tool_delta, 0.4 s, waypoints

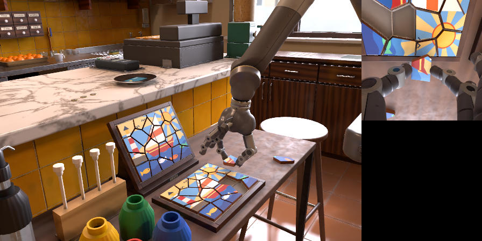R 156 452 926, -10 99 9, -78 -13 61, 32, tips 0 -30 175, 30 94 176, 0 25 177, -30 98 175. Base. Camera 517, -1 33 94, 100 3 0

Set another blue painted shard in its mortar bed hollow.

R572471501495501502486t500507498i500500500m500491497r500500500 B500500500
